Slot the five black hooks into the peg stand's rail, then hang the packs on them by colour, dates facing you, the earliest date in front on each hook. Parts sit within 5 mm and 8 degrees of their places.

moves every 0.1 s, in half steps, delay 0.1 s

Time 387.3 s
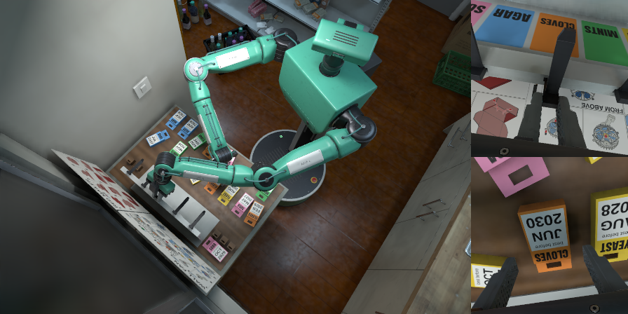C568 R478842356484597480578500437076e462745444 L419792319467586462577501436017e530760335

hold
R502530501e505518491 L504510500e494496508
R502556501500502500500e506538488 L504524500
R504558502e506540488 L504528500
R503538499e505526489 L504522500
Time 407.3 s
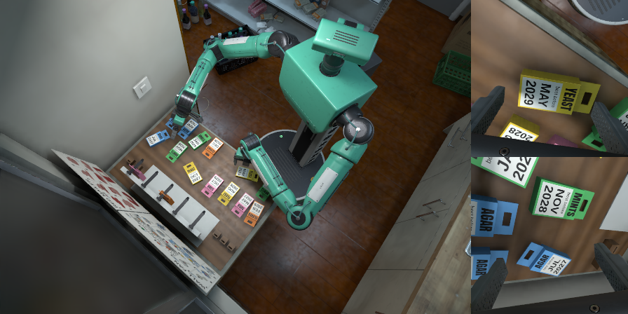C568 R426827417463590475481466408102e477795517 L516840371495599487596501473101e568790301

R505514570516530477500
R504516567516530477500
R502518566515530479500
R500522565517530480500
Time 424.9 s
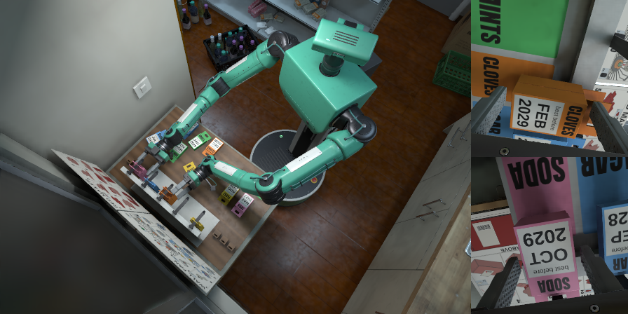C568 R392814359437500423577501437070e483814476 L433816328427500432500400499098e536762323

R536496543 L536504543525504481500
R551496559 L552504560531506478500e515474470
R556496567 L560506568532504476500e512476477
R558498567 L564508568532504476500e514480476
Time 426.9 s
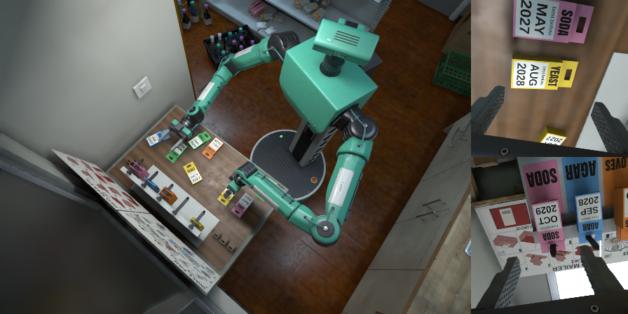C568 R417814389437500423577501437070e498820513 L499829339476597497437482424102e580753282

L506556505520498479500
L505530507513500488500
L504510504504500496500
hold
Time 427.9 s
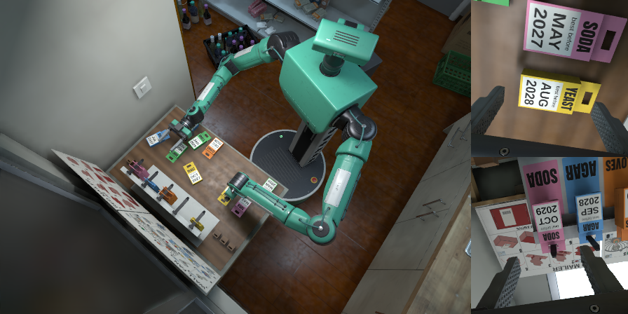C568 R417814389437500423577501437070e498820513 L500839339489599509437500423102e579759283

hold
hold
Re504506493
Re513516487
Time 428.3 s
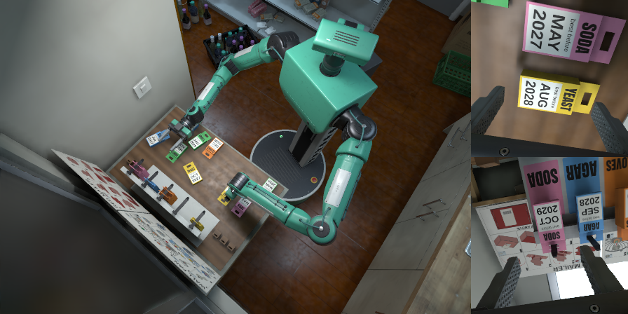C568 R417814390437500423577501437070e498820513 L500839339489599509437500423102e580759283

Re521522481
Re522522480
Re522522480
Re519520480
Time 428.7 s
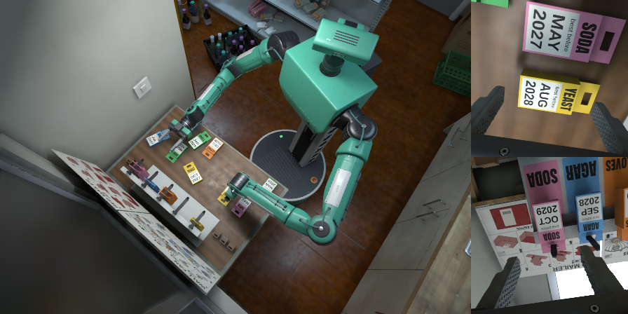C568 R417814390437500423577501437070e502823511 L500839339489599509437500423102e580759283

Re520520479
Re520520479
Re521520477
R502496501e519518476
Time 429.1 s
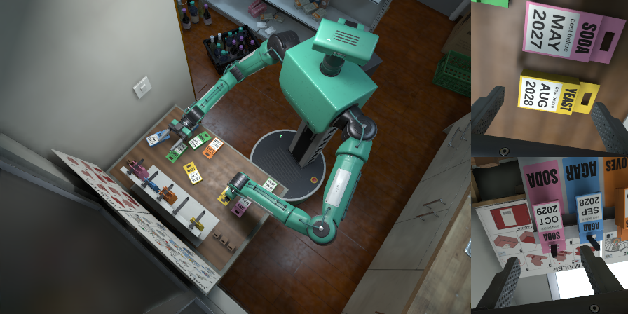C568 R417814390437500422578501437070e506828507 L500839339489599509437500423102e580759283

Re514512482
hold
hold
L502504501
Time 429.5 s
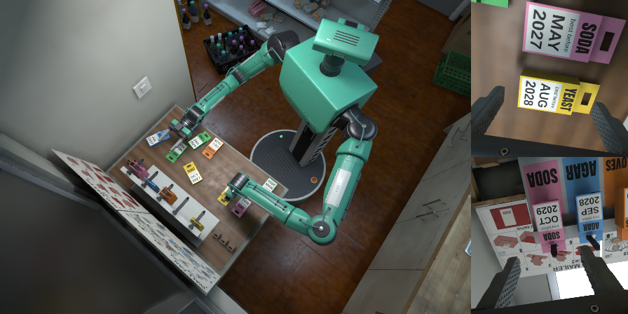C568 R417814390437500422578501437070e510830504 L500839339489599509437500423102e580759283

L499530502
L499556502
L502556501
L501538498
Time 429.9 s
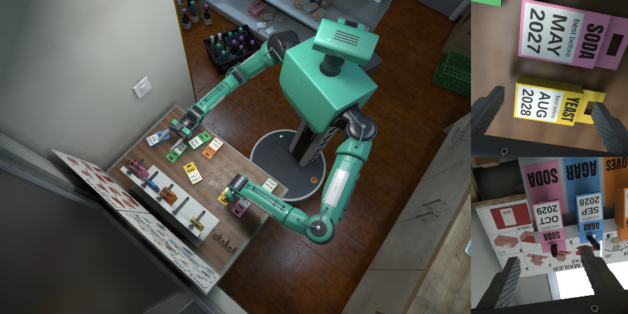C568 R417814390437500423577501437070e510830504 L500847339489599509437500423102e579763284

L502518501
hold
hold
L502498501499500502480
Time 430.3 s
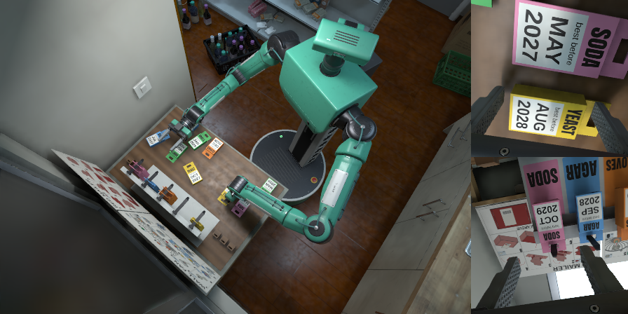C568 R417814390437500423577501437070e510830504 L500851339489599509437500423102e578766285

hold
hold
hold
R503500504501500498506 L502494501499500502500
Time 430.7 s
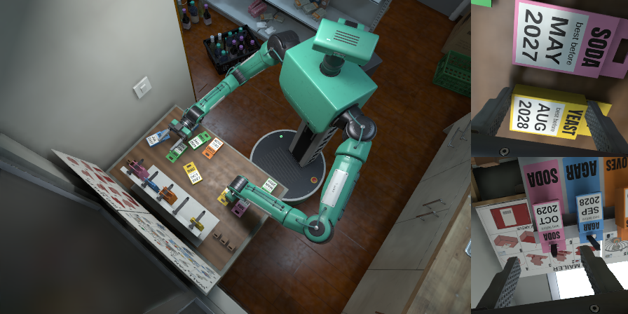C568 R417814390437500423577501437070e510830504 L500851339488599509437499423084e579766285

R510506516512500490500 L499480497490500511497
R516512531523500480500 L494464495479502523500e504474493
R520514539531500475500 L493454492472502528500
R521516542533500474500 L492452489471502530500
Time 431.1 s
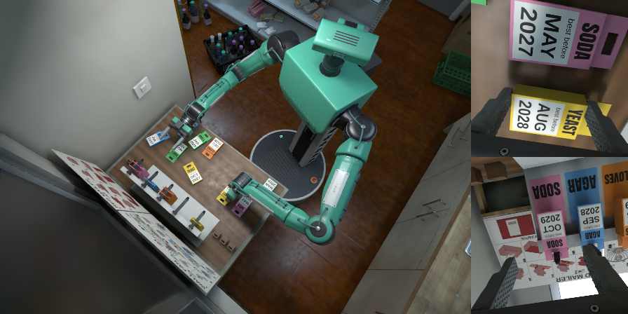C568 R419816394437514423577500437076e509829508 L499846338478598499437485424084e579763284

R522518540533500474500 L489452486470500528500
R520518539533500474500 L488454483470500528500
R520518539531500473500 L487454482470500528500
R521518542531500475500 L486454479470500528500
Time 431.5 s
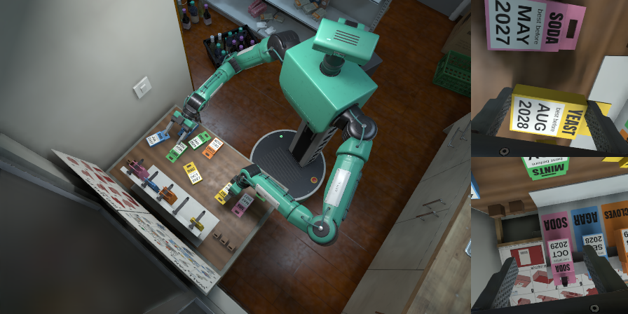C568 R423820402443543430577501437076e503821517 L496837335459589480443457430084e580759283

R523518543532500476500 L484454478469500527500
R524520541533500474500 L483456476469500527500
R522518540531500473500 L480460472469500527500e489494504
R524518541531500473500 L478464469469500527500
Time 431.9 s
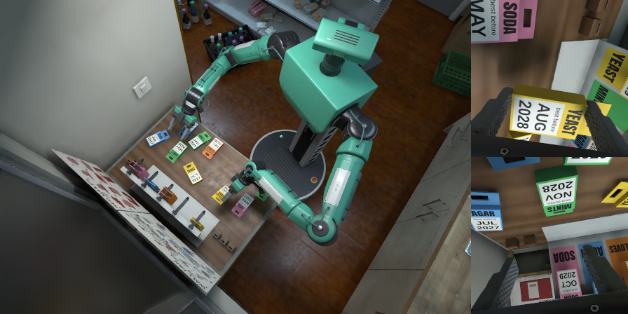C568 R428825411453567443577500437076e496814522 L492828330443573462453433442084e580759283

R524520541531500473500 L476464468469500527500
R524518541533500474500 L477466466467498526500
R524520541533500474500 L478470464467498526500
R523522543533500474500 L476474463468498524500e484508510
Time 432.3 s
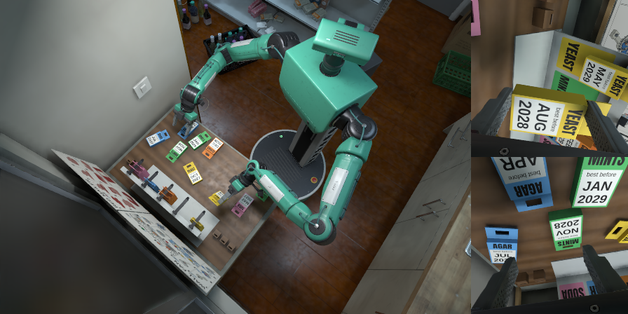C568 R432829419467586460577500437076e490808522 L487821323432550447468414460084e578759284

R524524541531500473500 L476476463469498525500e481504511
R523524539531500475500 L475478465467496526500
R522528536531500475500 L476480463467496526500
R521530533531500475500 L475482465468496524500
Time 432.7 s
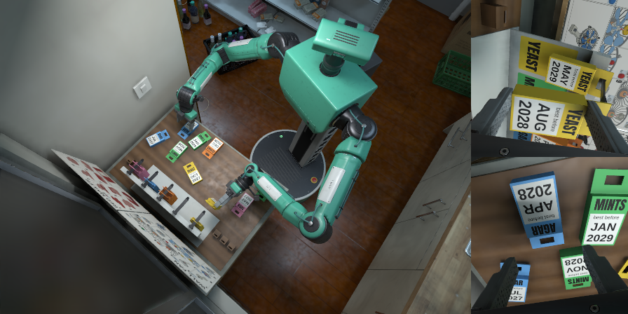C568 R437835427484597480577500437076e486805520 L481816316426524437485403481084e574760286

R518534527530500477500 L476486463471496521500
R512534520525500481500 L478490469478496518500
R506522510 L488492480486498511500
R504506504504500497500
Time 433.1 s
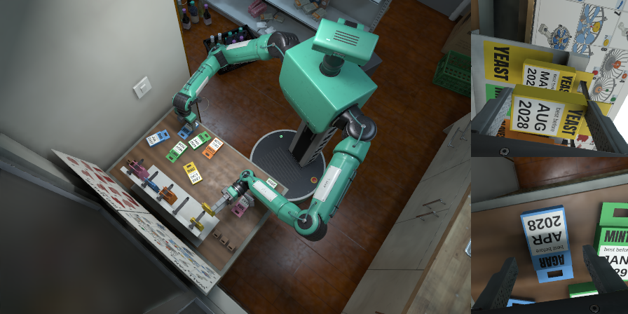C568 R439842432499600499577500437076e483804514 L476814309426501433500400499084e571764288

hold
R504496500500500500500
hold
hold
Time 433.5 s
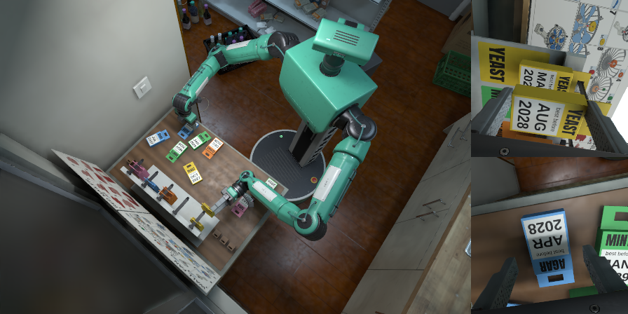C568 R440842433500600499577500437076e483804514 L476814308426500433500400500084e571764289

hold
R501498498
hold
hold
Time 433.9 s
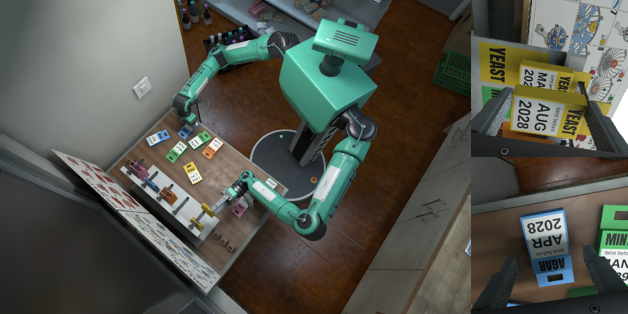C568 R440842432500600499577500437076e483805514 L476814308426500433500400500084e571764289

hold
R504520502 L490500484502500501500e495494502
R503538504 L479502467e495492502
R503544504 L469502455e497496501
R502536501 L467504454e494500504
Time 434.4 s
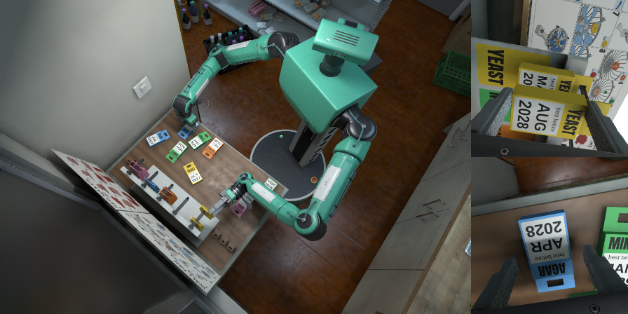C568 R440846432500600499578500437076e484806514 L473814305426500433500400499084e570763289

R503528499 L478504469
R502520501 L491504487
R504510502 L499502497
hold
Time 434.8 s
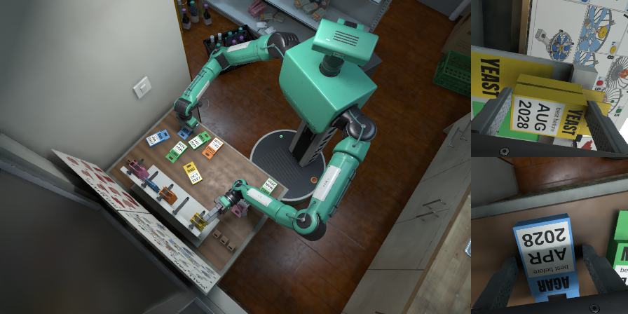C568 R439853433500600500577500437076e485807514 L468815298426500433500400499084e570763289

R503498499
R501498498500500500477 L503500499500498500514
hold
R502498501
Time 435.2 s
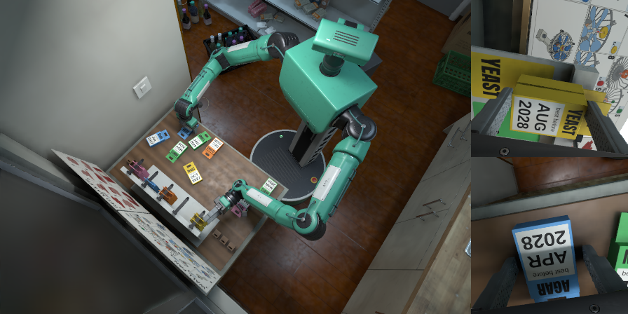C568 R440853433500600499577500437071e485808514 L468816298426500432500400499091e570763289

hold
R503494499499500502500 L506498505503502499500
R498472490488500510497 L520500523514506494500
R496448478477500520497 L534504544525510486500
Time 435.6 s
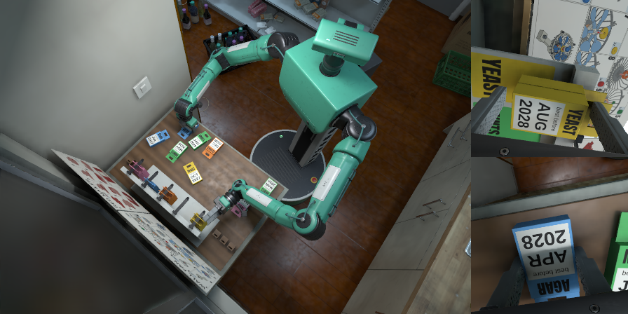C568 R440853432500600499577500437055e485808514 L468816299426501432500400499098e570763289

R494434463469500525500 L545506557531512482500e531478480
R492434449467500526500 L549506558534510481500e530480481
R489440434467500526500 L549508558534510481500e530478481
R486448426469500527500 L549510558535510480504
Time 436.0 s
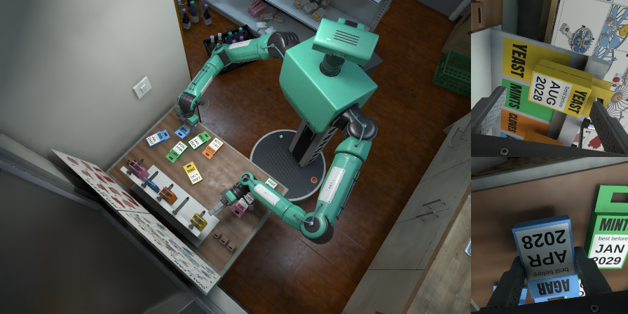C568 R438842425484597480578500437055e487807518 L476817309423523440488403479098e576759285

R486452421469500527500 L550506557535508480500
R488456422469500527500 L554506557535508480500
R488460422467500526500 L557504556535508480500e530478486
R486462421467500526500 L560504550533506479500
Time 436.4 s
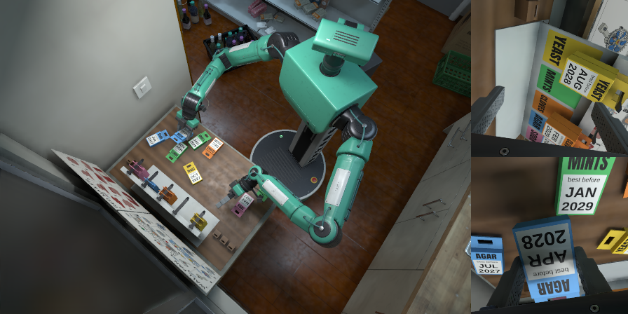C568 R434832410467585460577500437055e488811514 L487819321425547454472414457102e583756281

R484464420469500527500 L563502543533506479500
R484466418469500527500 L569504537534506477500
R485468419467500526500 L573502524532504476500
R484470420467500526500 L575504511532504476500e568470481
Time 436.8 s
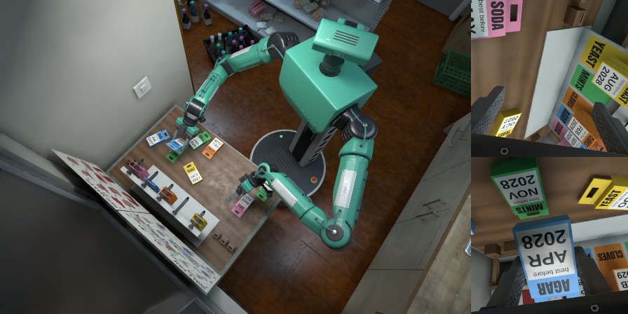C568 R431825393453567442577500437055e491817506 L500820330432568472458432440102e591752278

R482470421469500527500 L572506492532504476500e579462482
R480472420469500527500 L564508472533504474500e584466484
R480474420469500527500 L544520457531504473500
R477476421467500526500 L524532456531502473500
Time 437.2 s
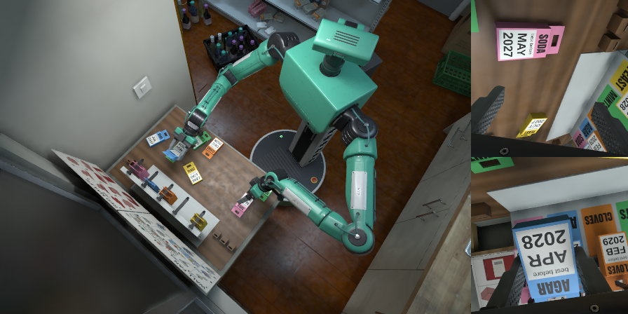C568 R426819376443542430577500437055e496824495 L514822329445583491446456428102e607746274

R474480424467500526500 L511552474531502473500
R471482429469502527500 L504562497530502472500
R473486439472502524500 L504564509527502473500
R476488454477500520500 L505554512523502476500e460510504
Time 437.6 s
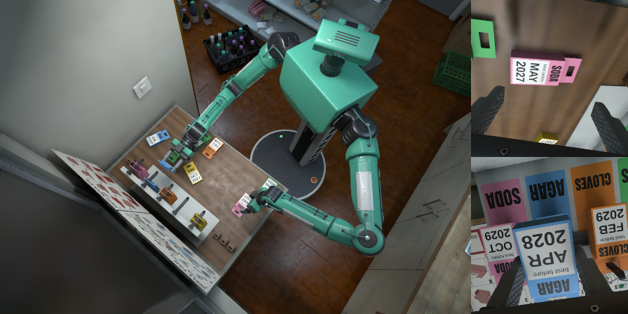C568 R421814360437514424577501436055e502830480 L517831323462592511438484423102e611745273

R486492475486500511500 L506530510514500485500e473508504
Le488500501
hold
R502500505
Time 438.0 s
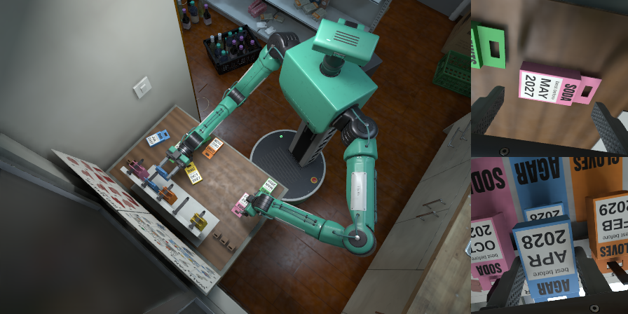C568 R417813353436500423577500436055e506831470 L517839324473594522437500422102e606746274

hold
hold
R500498504 L499500502
R499498506
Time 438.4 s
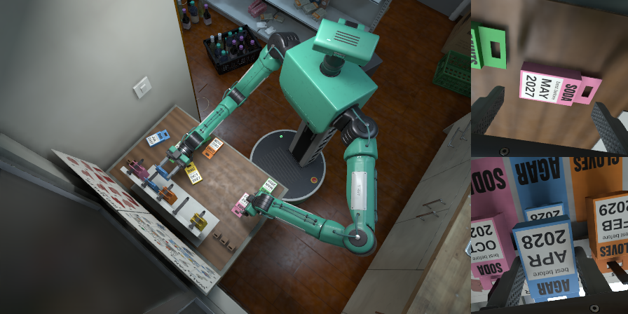C568 R417813353436500423577500436055e506831471 L517839324473594522437500422102e606746274

L500498504
hold
hold
hold
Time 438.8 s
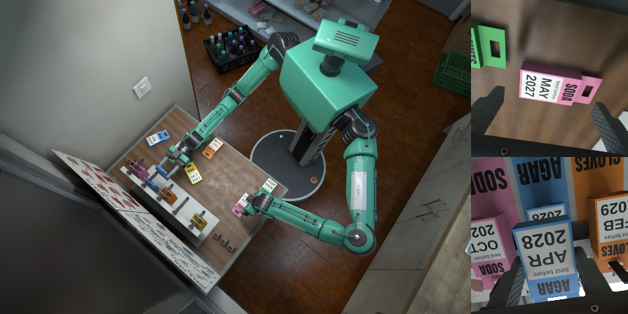C568 R417813354436500423577500436055e505831471 L517839325473594522437500422102e606746274

R491498487 L501518503500502500500
R478498469 L501538503
R468498457499498502500 L502546501
R466502456 L500538500
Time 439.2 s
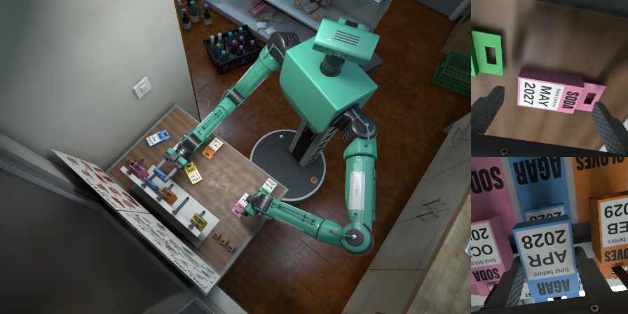C568 R414813350436500423577500436055e504830468 L517844325473594522437500423102e605748274

R476504472 L501528503
R489504490 L503518504
R499502502 L503510504
hold
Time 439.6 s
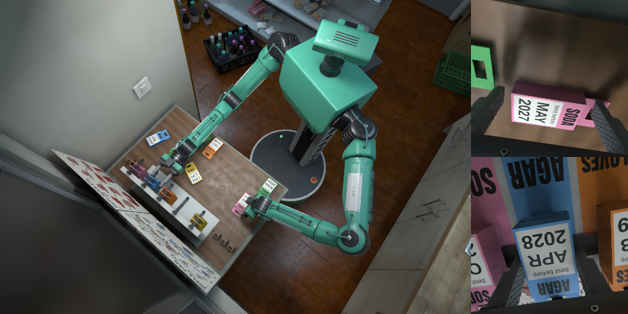C568 R409814344437499422578501437055e500826461 L517850324473594522437500423102e603752275

hold
R501498503498500499515 L501498503500500500480
hold
L501496503
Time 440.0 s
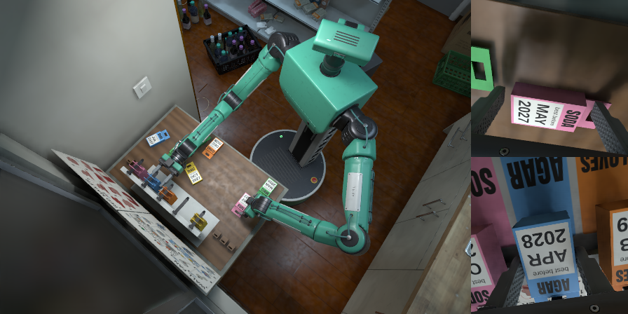C568 R409814344437499422578500437068e500826461 L517850325473594522437500423090e603752275

hold
R504498506504500497500 L498494504499500502500
R517502524511500488500 L489474508496500507497
R531506545519502476500 L475452514490502515500
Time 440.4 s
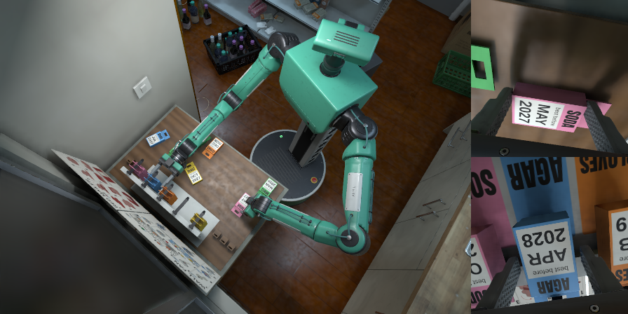C568 R410814345437502423577500437070e500826462 L517850325472594522437499423084e603752275

R540510563524502470500 L450438528482504522500
R539508569525502468500 L425438542477504528500e448490510
R528514573525502468500e464478567 L406444549475502532500e428500517
R516516575526502466506e460472561 L402454551475502532500e421512523
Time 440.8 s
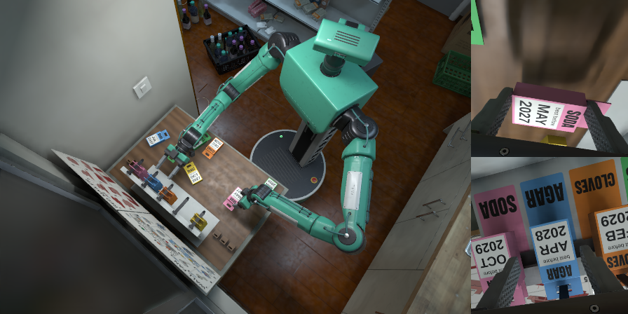C568 R418817357439527426576494435070e497826474 L505838331457590511437479426083e599750276

R501516577525502468500e460466552 L400460550475502532500e416522529
R492516577525504468500e460464543 L400464550473502531500
R482516576527504469500e459460533 L400466550472502528500
R476518573527504469500 L400468550470500528500
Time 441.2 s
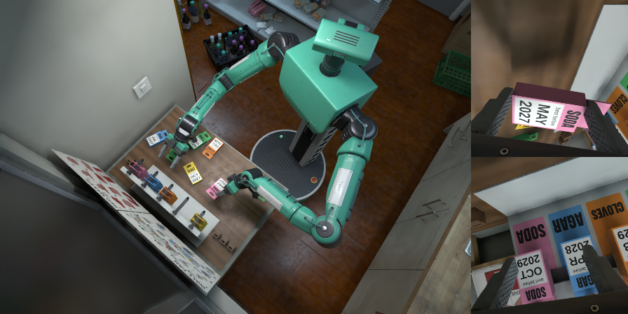C568 R418820372446553435572489432076e490820486 L484830341438579496443452433083e582753281

R470520572527506469500 L400472548470500528500
R469522570527506469500 L401474549470500528500
R468520567528506472500 L400474546470500528500e411522569
R466522566528508472500 L400476546469498527500e412518576
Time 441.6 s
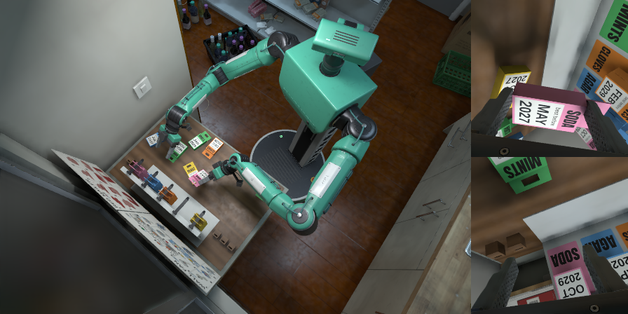C568 R412825387459575449567487427076e482812491 L463824351425563481455430445083e563758293

R465522565528508472500 L400476543469496527500e415518584
R465522565529508470500 L400478543467496526500e417518593
R464524562530508472500 L399478541467496526500e423518598
R465526561530508472500 L400480539468494524500e432522602
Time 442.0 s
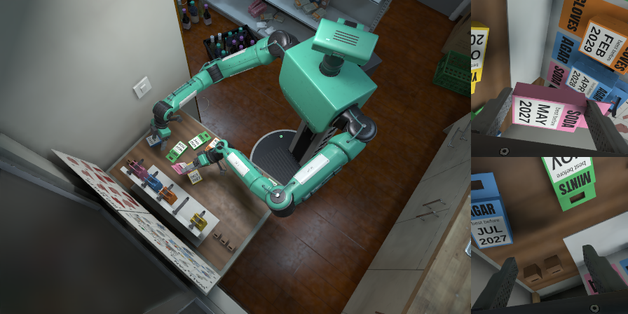C568 R404830400474591467560488421076e476805489 L441820361415542467471412462083e545761310

R466530559531508473500 L398480533466492523500e436522613
R469534556531510475500 L399482527466492523500
R478540543530510477500 L402482520467492521500
R487538529527508478500 L411484508469490520500
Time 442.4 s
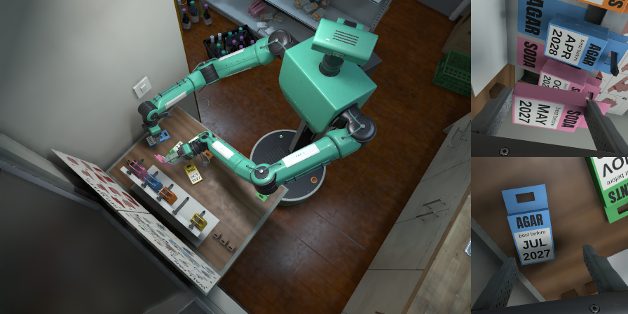C568 R397838412491599488553495416076e470797483 L419816368412518456488402483083e532766333

R496520516518504487500 L428486495474492516500
R502504505509502496500 L450490484480494512500
L477494484
hold
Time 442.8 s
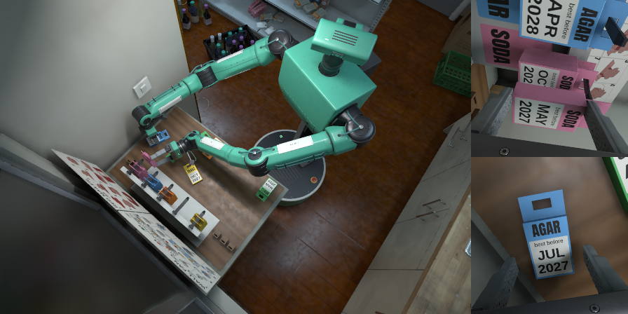C568 R395842415500600499551499414076e468793475 L405814368414501450500400499083e527772354

hold
hold
hold
L504498497
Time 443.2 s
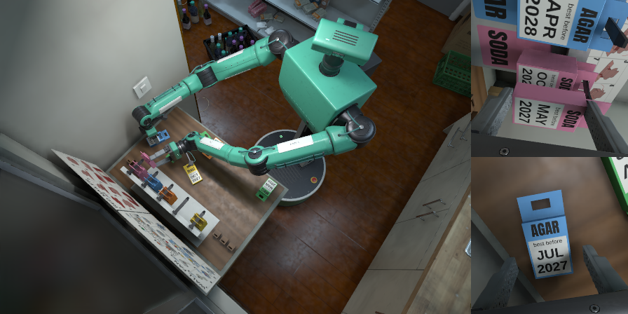C568 R395842415500600499551500414076e468793475 L405814367414501450500400499083e527773355

R504496500 L506496496
R507494499 L507496495
L507496495
R505496498
hold
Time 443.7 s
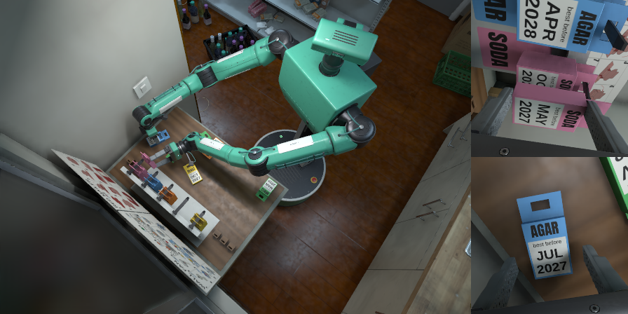C568 R396842415500600499551499414076e468793475 L405814367414501450500400499083e527773354

hold
L495498488499500502500
L486500479499498502500
L484502474
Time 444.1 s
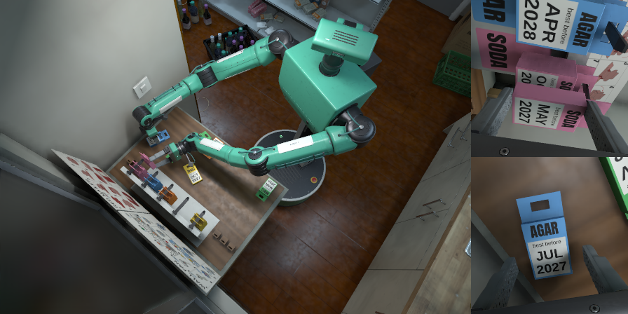C568 R396842415500600499551499414076e468793475 L404814365414500449500400500083e527773354

L486502479
L494504486
L501506494500500500514
L504504497
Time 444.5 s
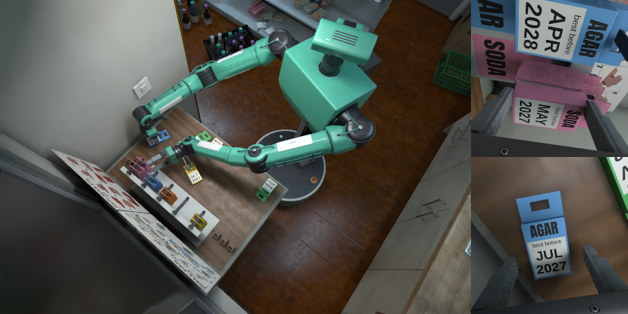C568 R396842415500600499551499414076e468793475 L401815362414500449500400500083e527775358

hold
L505498498
L508498502498500499500
L517500515496500487500
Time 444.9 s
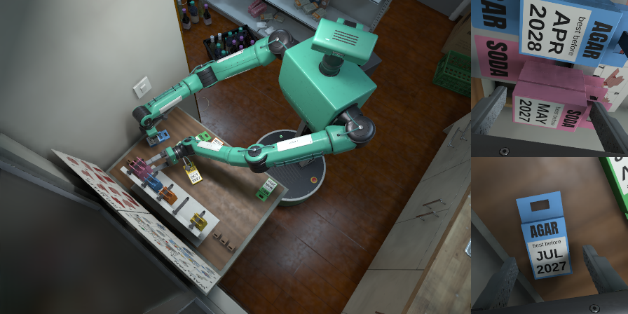C568 R396842415500600499551499414076e468793475 L401816361414500449500400500097e527776358

L529502531491502473500
L536502539489502465500
L538502540488502462500
L536504539489504461500
